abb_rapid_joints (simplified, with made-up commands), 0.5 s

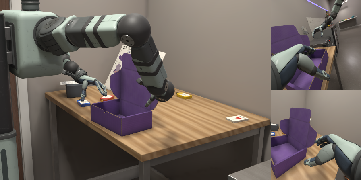R joints 124 69 5 110 -27 -23 -61, 432 -238 928, -2 71 -70, 89 33 31, 64, tips 13 1 105, 17 77 105, 4 78 106, -11 78 103. L joints 97 46 24 131 -30 5 -85, 309 32 897, -21 -60 -77, -67 66 -34, 81, tips 12 10 103, 18 -88 105, 3 -89 105, -11 -90 102. Torso joints 759. Base. Camera -357 -1296 1307, 54 81 -25, 83 -55 1
T_ROB_R: MoveAbsJ [123.7,69.4,5.5,109.6,-27.2,-22.8,-61.1], v10, fine, tool0;
T_ROB_R: g_MoveTo 63.7;
T_ROB_R: Set_thumb [12.5,1.3,104.7];
T_ROB_R: Set_index [17.3,77.5,105.2];
T_ROB_R: Set_middle [3.8,77.7,105.6];
T_ROB_R: Set_ring [-10.8,78.3,102.6];
T_ROB_L: MoveAbsJ [97.4,45.9,24.3,131.4,-29.9,5.1,-85.1], v10, fine, tool0;
T_ROB_L: g_MoveTo 80.6;
T_ROB_L: Set_thumb [12.3,10.4,103.0];
T_ROB_L: Set_index [17.6,-87.9,104.6];
T_ROB_L: Set_middle [3.0,-89.4,105.2];
T_ROB_L: Set_ring [-10.6,-89.8,102.3];
Set_torso [758.7];
Set_base [0.0,0.0,0.0];

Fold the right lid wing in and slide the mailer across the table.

T_ROB_R: MoveAbsJ [110.0,64.6,20.7,102.1,-31.5,-12.2,-37.1], v200, fine, tool0;
T_ROB_R: Set_thumb [13.0,1.5,104.6];
T_ROB_R: Set_index [17.6,77.6,105.6];
T_ROB_R: Set_middle [3.8,77.9,105.6];
T_ROB_R: Set_ring [-10.8,78.1,102.6];
T_ROB_L: MoveAbsJ [105.9,18.9,36.5,128.6,-12.6,31.3,-66.7], v300, fine, tool0;
T_ROB_L: Set_thumb [12.4,9.9,103.4];
T_ROB_L: Set_index [17.6,-89.3,104.0];
T_ROB_L: Set_middle [3.0,-89.5,105.2];
Set_base [0.1,0.0,0.0];
